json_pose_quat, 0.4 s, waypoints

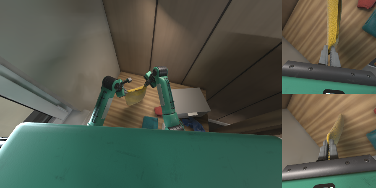R 587 -11 1100, 21 38 -90, -60 -68 -42, 5. L 512 143 1101, 35 -21 -91, -92 -27 -29, 7. Base. Head 3 58. Camera 124 5 1702, 53 3 -85, 5 -100 0
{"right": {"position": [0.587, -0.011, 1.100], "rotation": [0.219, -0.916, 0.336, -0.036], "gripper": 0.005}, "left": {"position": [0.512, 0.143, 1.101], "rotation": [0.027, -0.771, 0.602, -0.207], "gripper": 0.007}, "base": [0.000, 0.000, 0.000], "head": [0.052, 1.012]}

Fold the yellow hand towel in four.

{"right": {"position": [0.564, -0.007, 1.099], "rotation": [0.241, -0.861, 0.447, -0.037], "gripper": 0.000}, "left": {"position": [0.513, 0.162, 1.101], "rotation": [0.029, -0.732, 0.641, -0.228]}, "head": [0.050, 1.011]}
